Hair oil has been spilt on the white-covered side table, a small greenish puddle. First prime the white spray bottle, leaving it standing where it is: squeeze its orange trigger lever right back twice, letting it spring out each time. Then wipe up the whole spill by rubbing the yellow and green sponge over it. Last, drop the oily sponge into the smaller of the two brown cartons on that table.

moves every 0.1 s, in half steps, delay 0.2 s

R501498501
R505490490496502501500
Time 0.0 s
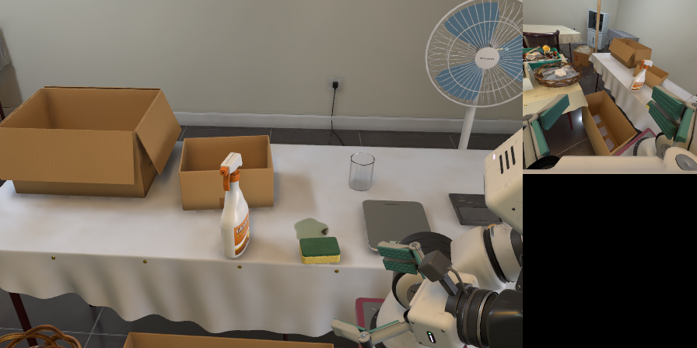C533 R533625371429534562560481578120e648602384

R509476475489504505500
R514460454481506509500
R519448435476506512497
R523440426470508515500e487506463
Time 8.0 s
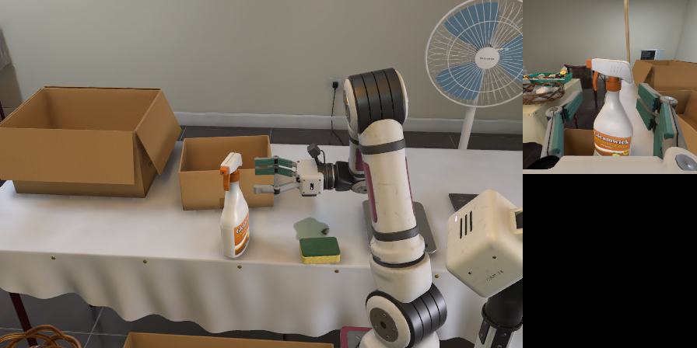C533 R499664500400501501501500600087e549591448

hold
hold
hold
hold
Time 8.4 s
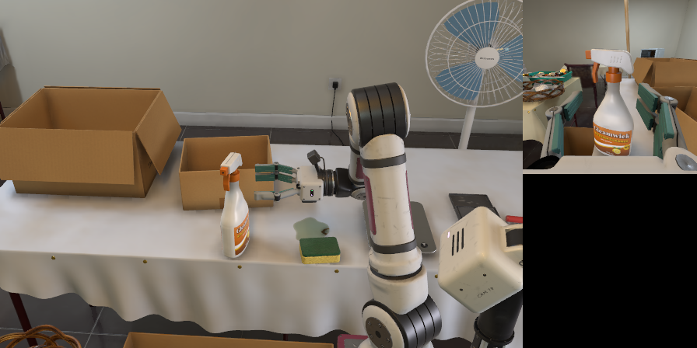C533 R499667500400501501501500600087e550597447

hold
R483500494500502500500
R464500488500502500495
R452500487500502500500
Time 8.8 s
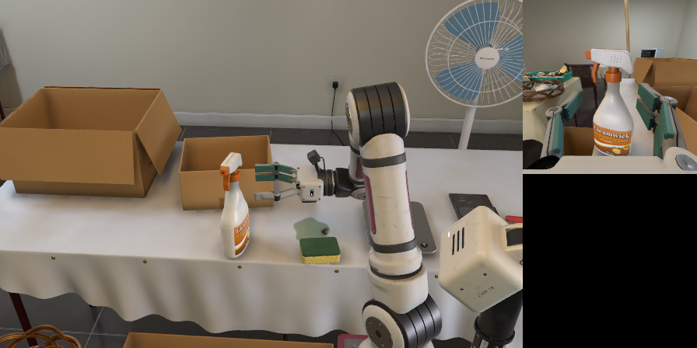C533 R499667500400501501501500600087e550597447

R449498493500502500491
R449498496
R452498499
R462498500
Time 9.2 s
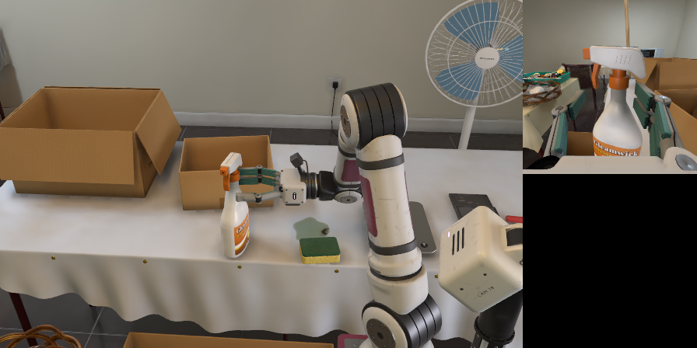C533 R488668499400501502502500600078e548597445

R475496499
R490496498
R497498497500500500497
hold
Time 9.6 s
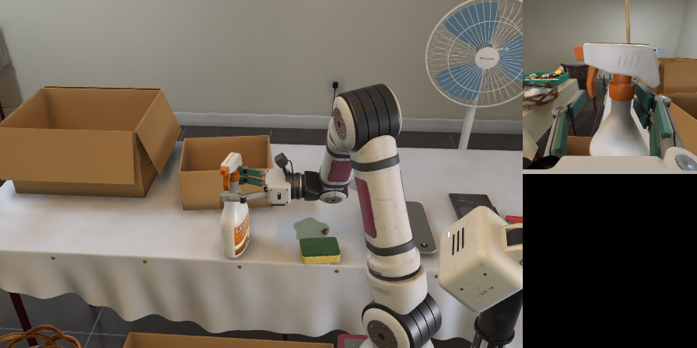C533 R480668499400501502502500600078e545597444

R503496500500500500480
hold
hold
hold
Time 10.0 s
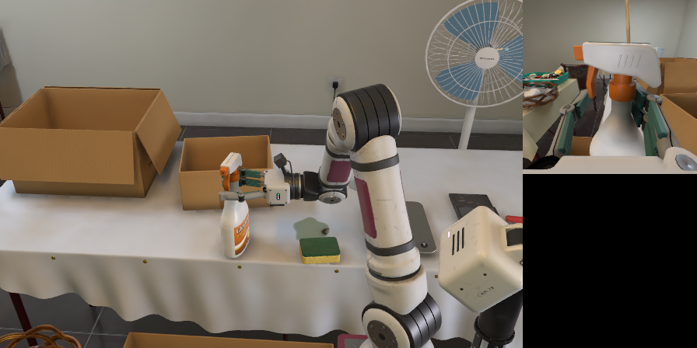C533 R480668499400501502502500600060e545597444

R501496499499500501490
R503496506499500501490
R505498511500500500490
R507498510499500499490
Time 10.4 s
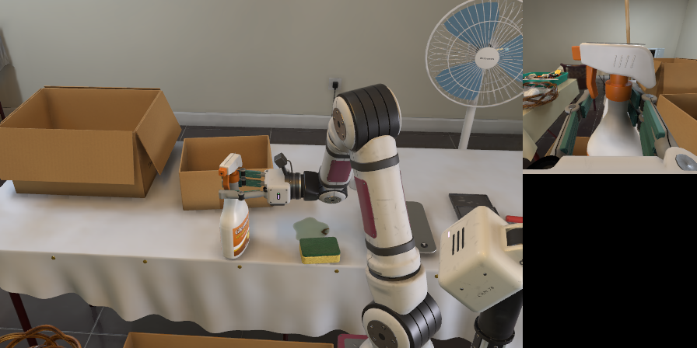C533 R480668499400501502502500600053e545597444

R504498504497502500490
hold
hold
R500498492499500499513
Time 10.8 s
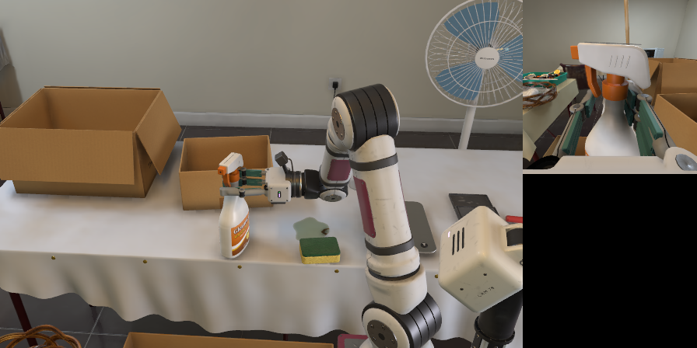C533 R481668501400501503503500600045e545597445

R498498486499500499525
R499498487499500501500
R502496496499500501500
R501496499
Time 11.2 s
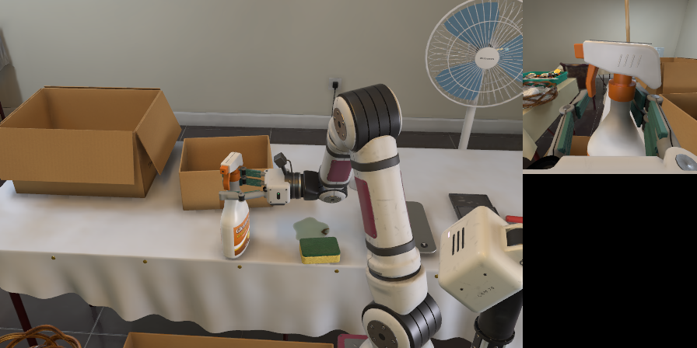C533 R480668499400501503503500600070e545597444

hold
R501496499500500500488
hold
hold
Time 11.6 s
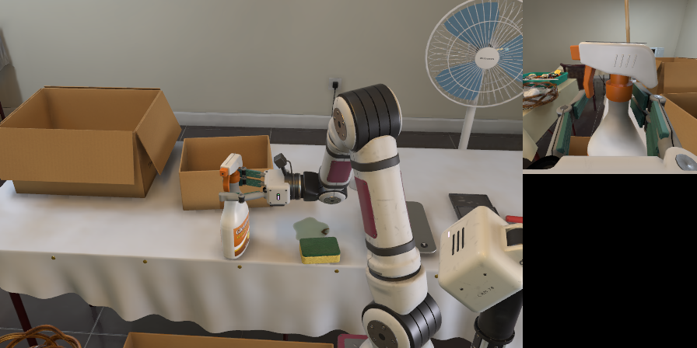C533 R480668499400501503503500600070e545597444

hold
R501496501499500501490
R504496507499500501490
R505496511499500501490
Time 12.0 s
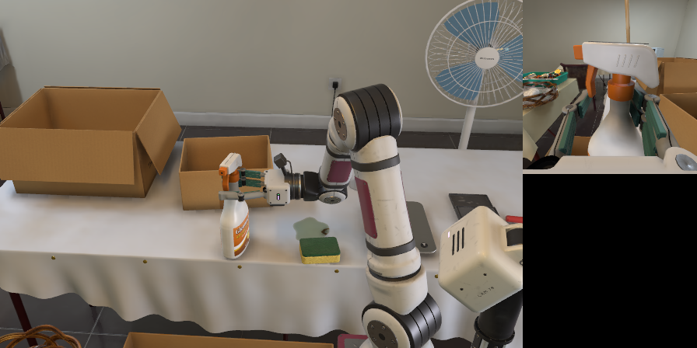C533 R480668499400502503503500600057e545597444

R507498510500500500490
R504498504499500499490
hold
hold
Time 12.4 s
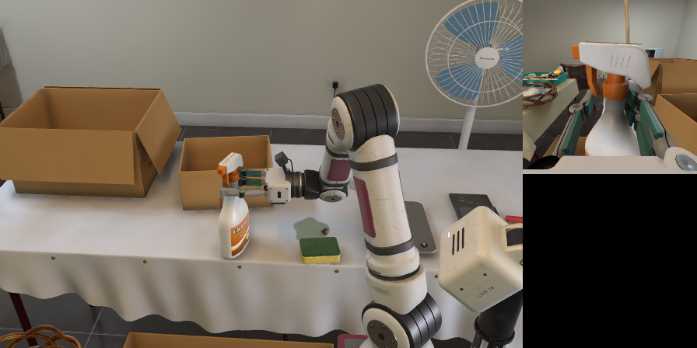C533 R481668501400501502502499600044e545597445

R500500492499500501514
R499502484499500501540
R499502487499500499540
R500498494500500500540
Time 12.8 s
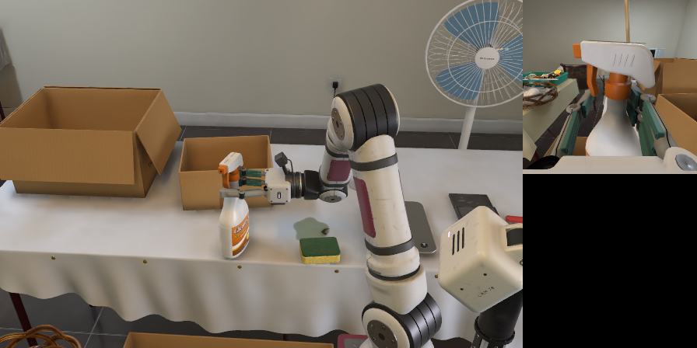C533 R480668500400501502502500600061e545597445

R501496499500500500523
hold
R501494499
R504496499
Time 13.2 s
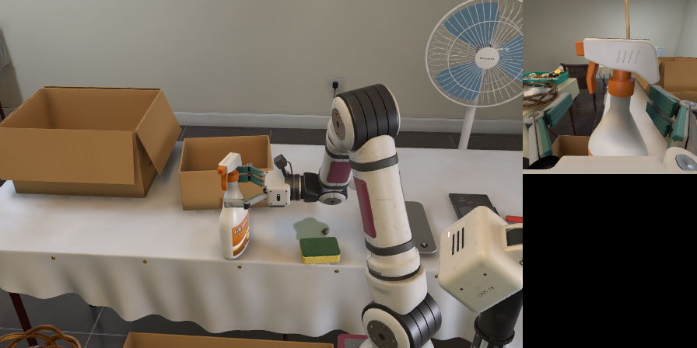C533 R480669499400502503503500600113e545597445

R524498499
R548500498
R576504499501500499500
R593510497500500494497
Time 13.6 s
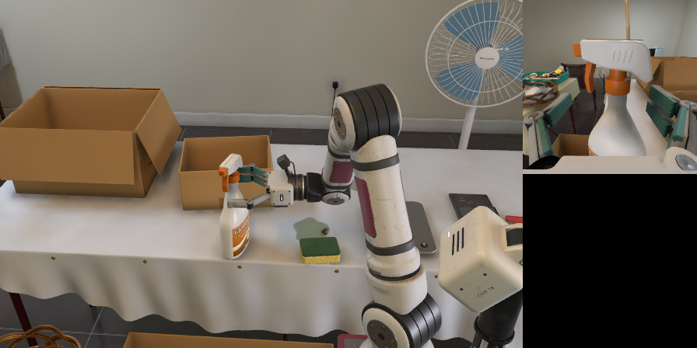C533 R483669499400502502502500600113e545597445

R599516497500498483500
R595520495501496472496
R584522495501496463500
R571524496502496462496
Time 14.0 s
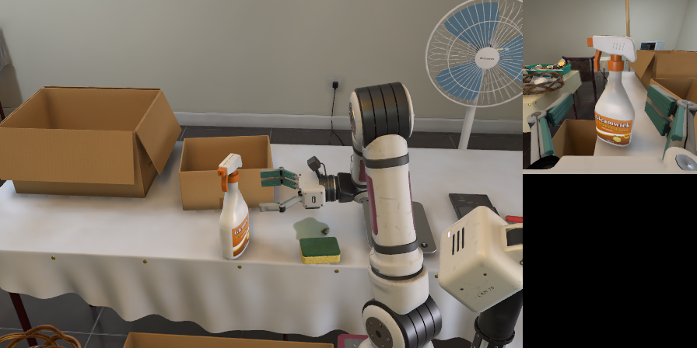C533 R503672498401510502502500600109e551596445

R562524496502496462500
R560524496501496460497
R560522496501496460500
R558522494502496462497
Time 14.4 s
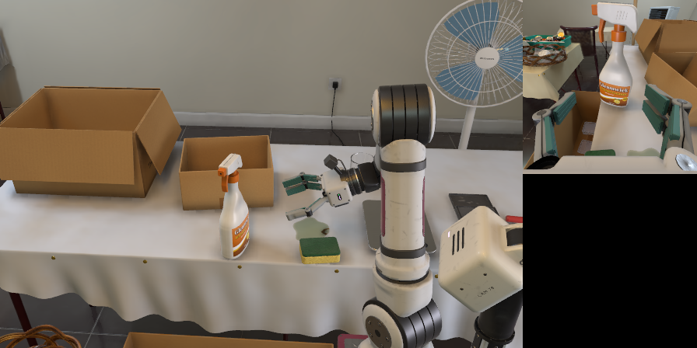C533 R518678497407537500499499600103e559593438

R560522496502496462500
R560522496502496462497
R560522496501496460500
R561522495501496460497
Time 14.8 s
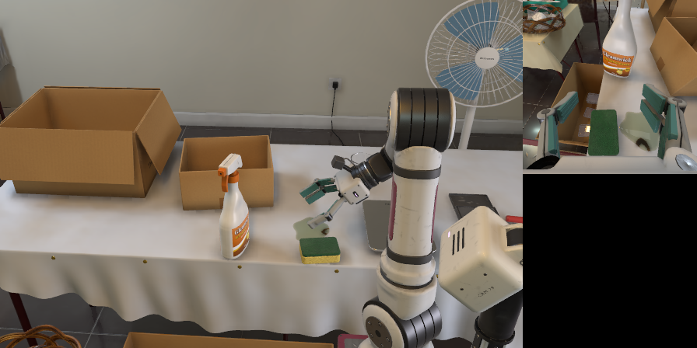C533 R531684496422562498496499600097e564592430

R555522494501496463500
R548526496501496466500
R530532497502496473500
R511536495500498483500
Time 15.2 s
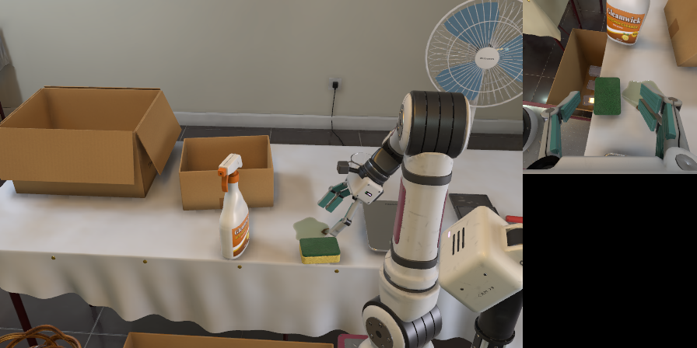C533 R543689494442581496493500600093e567591425

R502526496500500492500
R499512499
hold
R499498499
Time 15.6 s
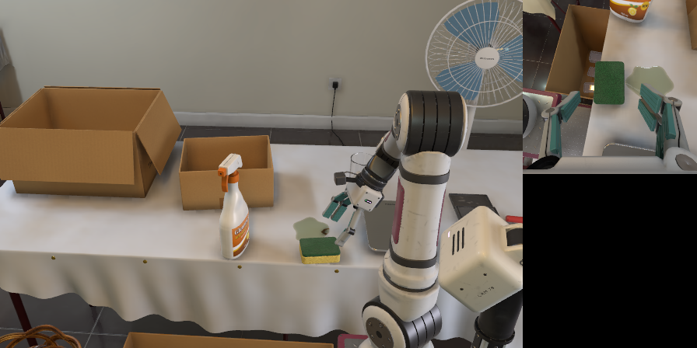C533 R545696494451587496492500600093e566591426

hold
hold
R492510497
R482522495500502500495
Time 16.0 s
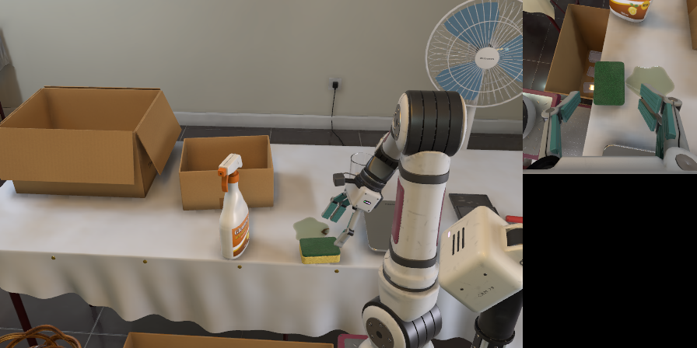C533 R545696494452587496492500600093e566591426

R478532494
R478534494500502500492
R480534497
R482532498
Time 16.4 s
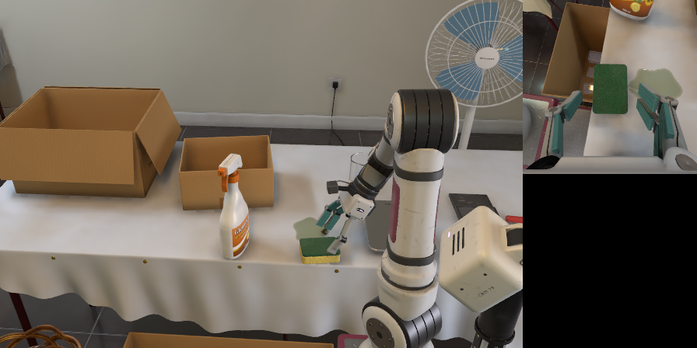C533 R541702493452587496493500600085e564591428

R487522498
R493512498
R499504499
hold
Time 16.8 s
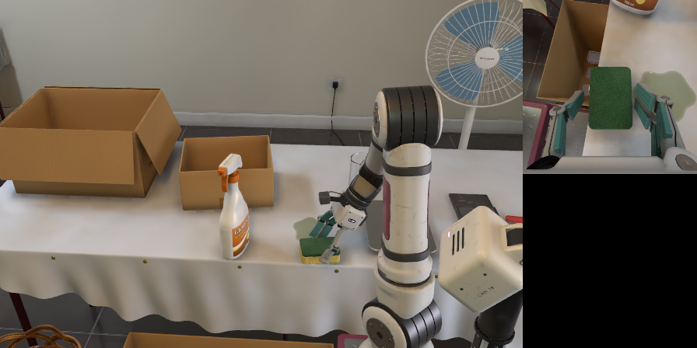C533 R537709492452587496493500600082e559592434

hold
R501496501500500500460
hold
hold
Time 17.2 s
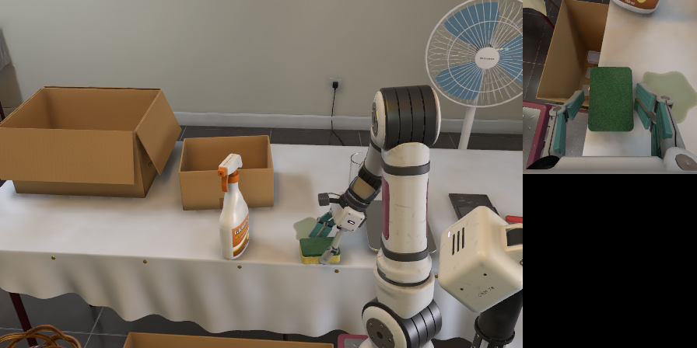C533 R537709492452587497493500600082e559592434

hold
hold
hold
hold
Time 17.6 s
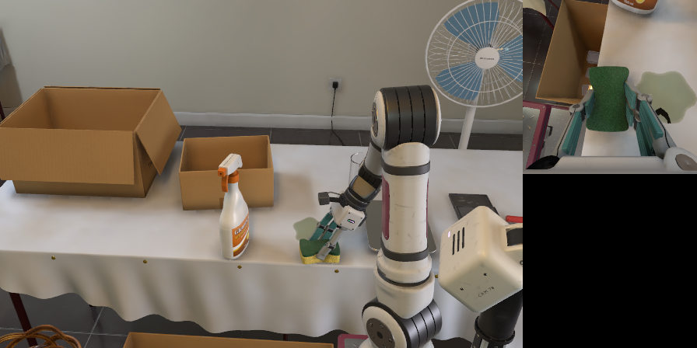C533 R537709493452587497493500600045e559592434

R500500497500500500496
hold
hold
hold
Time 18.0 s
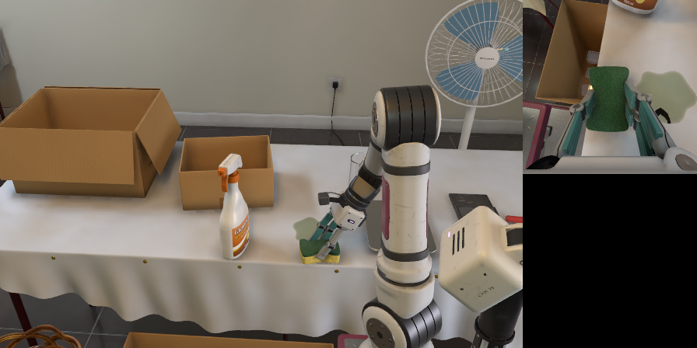C533 R537709493452588497493500600045e559592434

hold
R500480500500496500500
R498464507500492500500
R494464520500482500500
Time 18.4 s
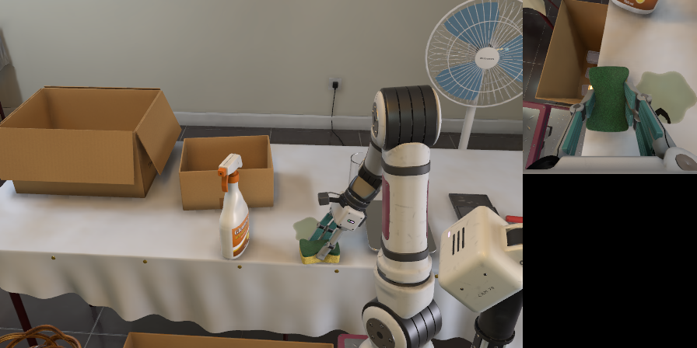C533 R537708493452588496492500600044e560592433

R491476531499472501500
R489488535499468501500
R489496535500470500500
R492508530500474500500
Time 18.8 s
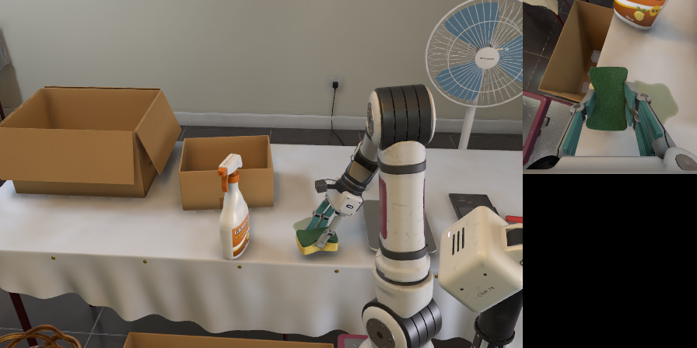C533 R535703498453587489477500597044e557593436

R494516522501480501500
R497514511501490501500
R500510503
R501504501500500500500
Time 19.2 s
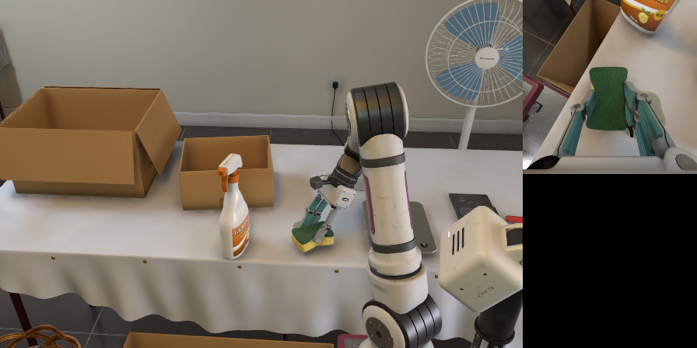C533 R533705504456587481460500592044e550597447

hold
hold
hold
R501508499
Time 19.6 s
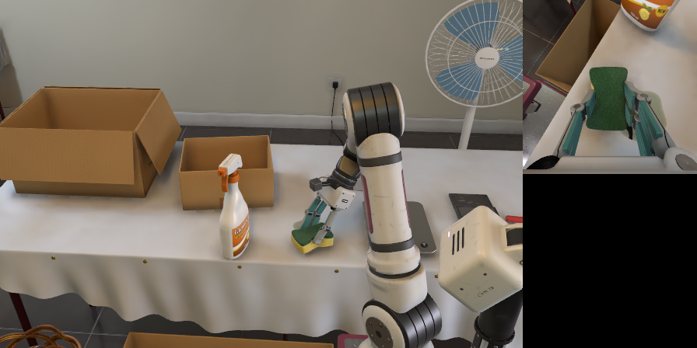C533 R533707504456587480460500592044e549598449

R501518501
R491514520
R482504542
R468500571
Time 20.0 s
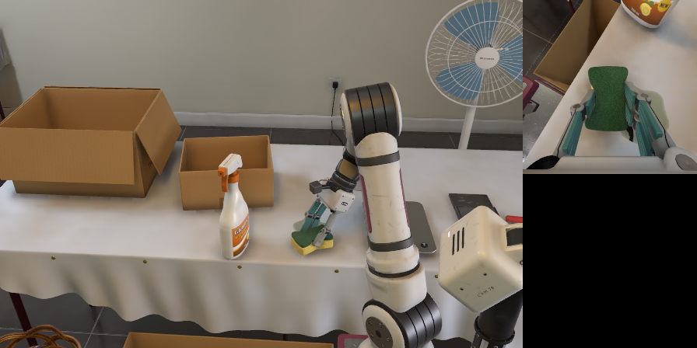C533 R533709505455587480460500592044e548599450

R462500591
R474500586
R494500566
R518500525
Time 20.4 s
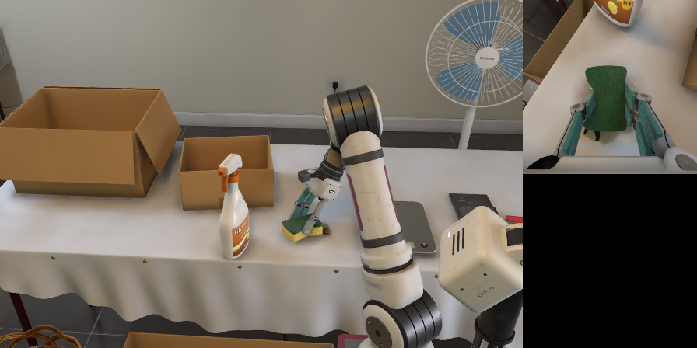C533 R526709522456588479459502591044e541606463

R539498480
R551498441
R555500415
R552498421
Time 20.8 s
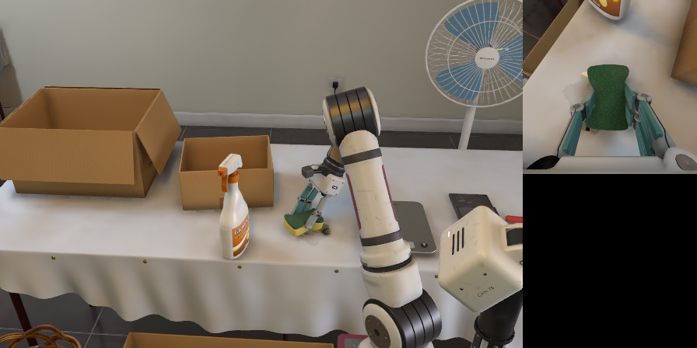C533 R531709522455587481460499592044e542607464

R548498446
R531500498
R513500540
R488500575
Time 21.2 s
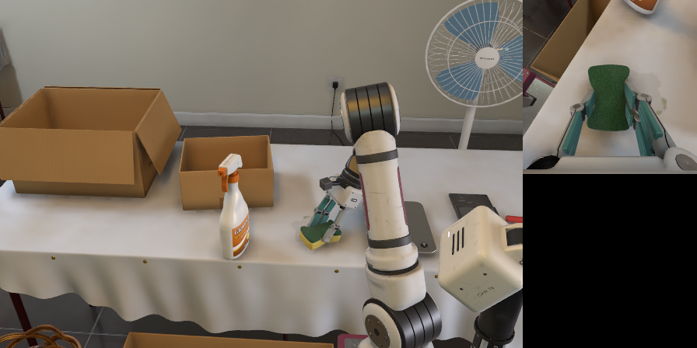C533 R540709509455587481460499592044e549600455

R468498591
R464500581
R473494559
R485466534
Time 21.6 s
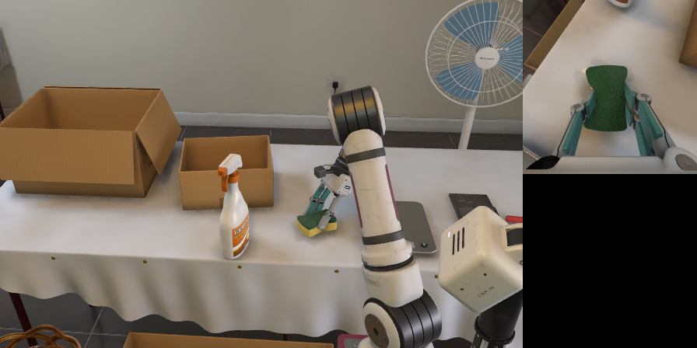C533 R537709525456587479459501591044e545607465

R491436514
R488412508501500501500
R484406509
R484416509
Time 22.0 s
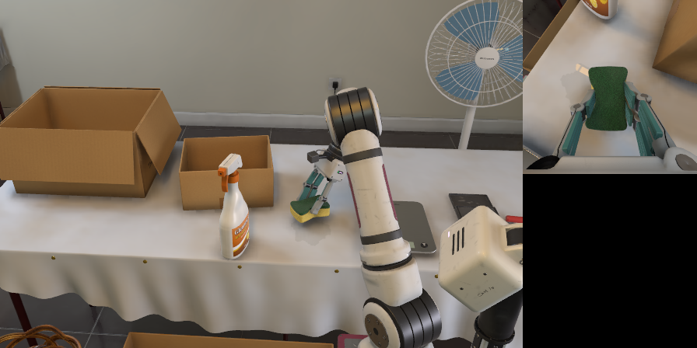C533 R533701531456588481460500592044e544608467

R487436507
R490464504
R499486501
hold
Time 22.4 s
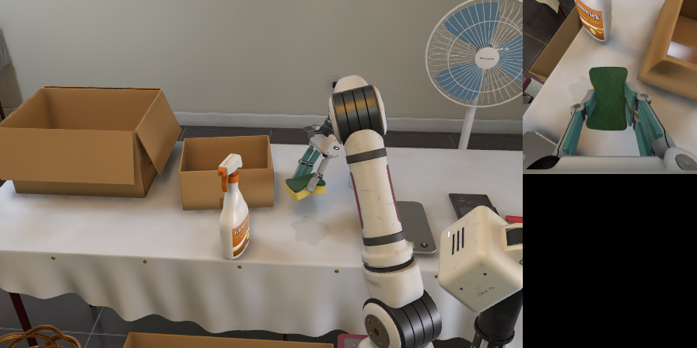C533 R530685533456588481460500592044e545605462

hold
R493478504500506503500
R481458509498514504500
R467442518498520504500
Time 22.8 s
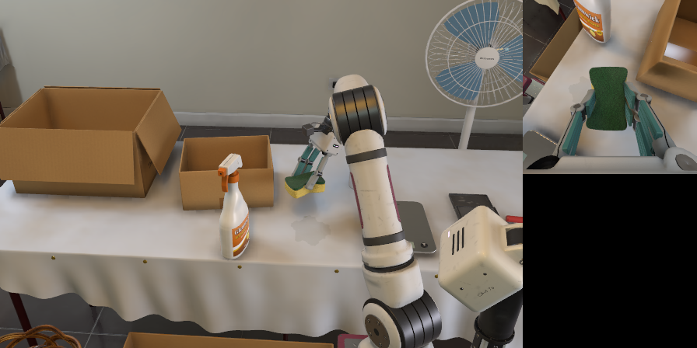C533 R530684534455587481460500592044e545605462

R453436528500524506500
R437442538500524506500
R424458545500522506500
R417478549498518504500
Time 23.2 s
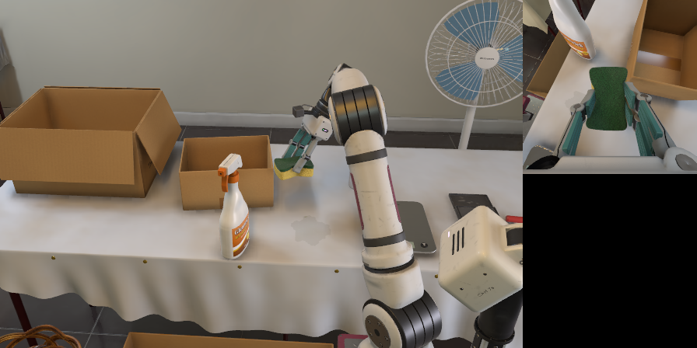C533 R521672539450586488475499597044e545604460

R415488550498514504500
R414496549500510506500
R414496551501510504500
R414498551500512503500
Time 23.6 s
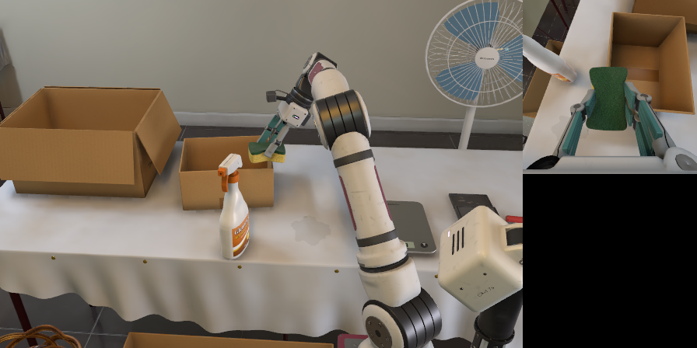C533 R503668550447584493487500599044e538609466

R415502550501512504500
R422518546501510504500
R434534541501508504500
R451554530500506503500
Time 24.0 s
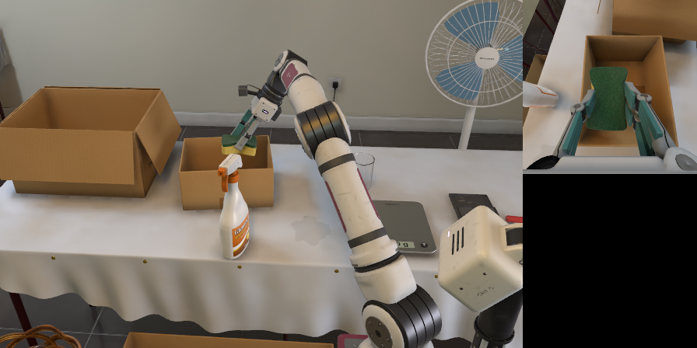C533 R484669562445584497495500600044e531619475

R471566519501504501500
R484570509
R491568505
R496554504
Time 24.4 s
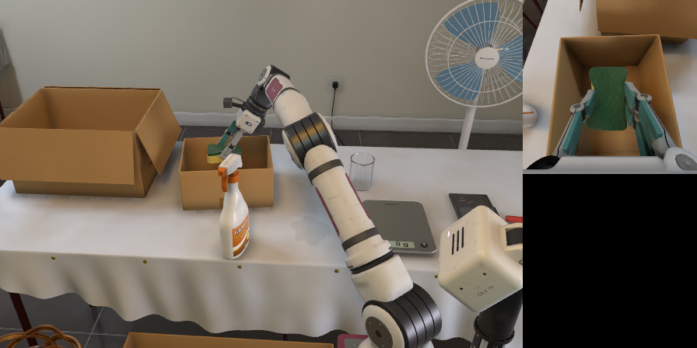C533 R474683568444583499498500600044e525629482

R499534501
R499516499
hold
hold
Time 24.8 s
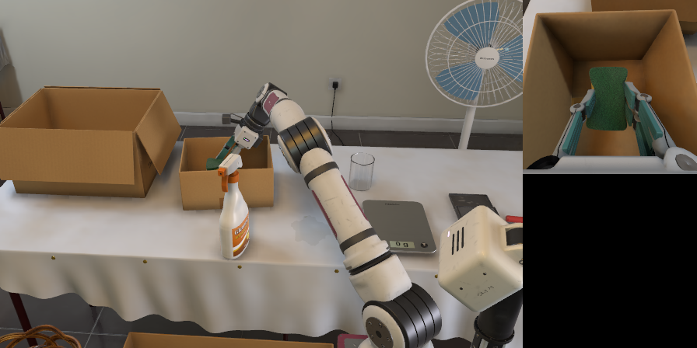C533 R473694569444583499499500600044e523632483

hold
hold
R506474497
R509448495
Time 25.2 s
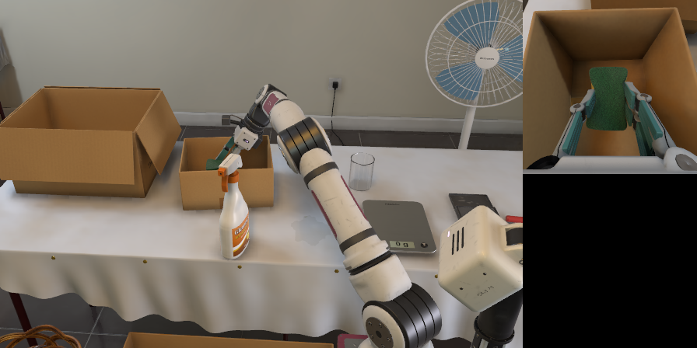C533 R473694569444583499499500600044e523632483

R512424492
R517410486
R533408477
R550420463
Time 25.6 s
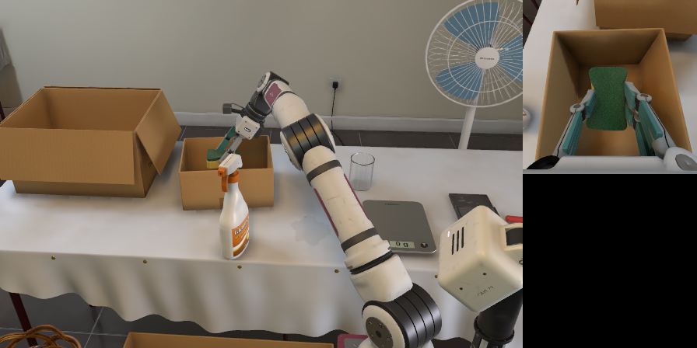C533 R474683567444583499499500600044e524629482

R568448449499498499500
R579474441500498497500
R585488439500498497500
R587494437
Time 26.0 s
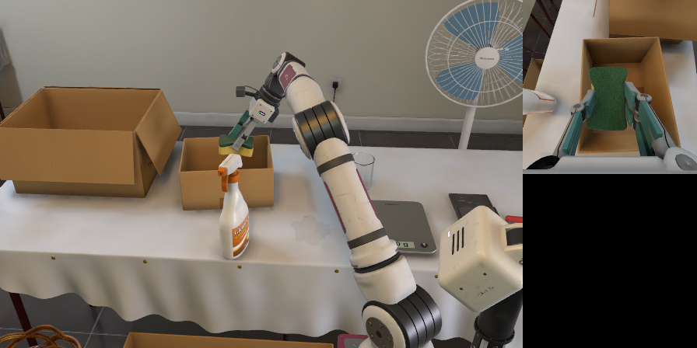C533 R486669559445583499498500600044e530618473

R588498439499498496500
R588498439
R585504439499498496500
R585516441500498494500
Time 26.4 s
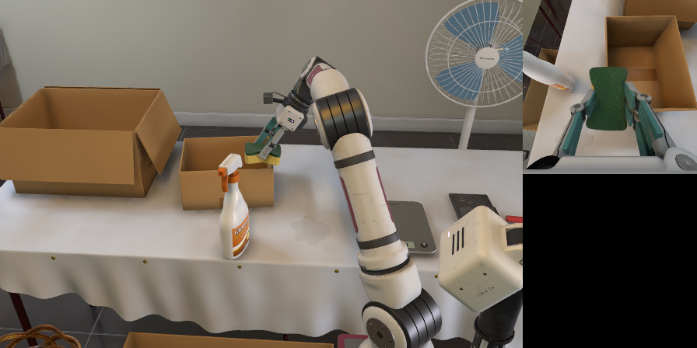C533 R505668545446584499497500600044e538606460

R578538445500496494500
R566560454
R550578466499498496500
R539588474500498494500
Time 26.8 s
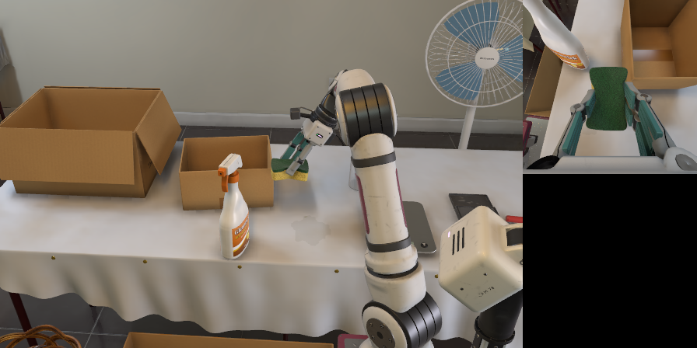C533 R522675533448585498496500600044e546599450

R532592478500496494500
R526586481500498494500
R519572488
R510558493
